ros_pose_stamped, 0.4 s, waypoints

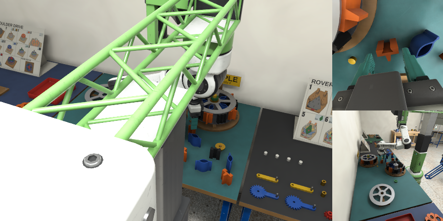R 626 117 74, 0 0 -100, -85 -53 0, 59. Base. Camera -443 -203 984, 73 31 -60, 39 -92 0
pose: {position: {x: 0.6265, y: 0.1166, z: 0.0739}, orientation: {x: 0.874, y: -0.486, z: 0.002, w: 0.000}}
gripper: {position: 0.0590}
base: {forward: 0.0000, left: 0.0000, turn_left: 0.000}

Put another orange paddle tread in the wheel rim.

pose: {position: {x: 0.6266, y: 0.1167, z: 0.0444}, orientation: {x: 0.874, y: -0.486, z: 0.002, w: 0.000}}
gripper: {position: 0.0330}
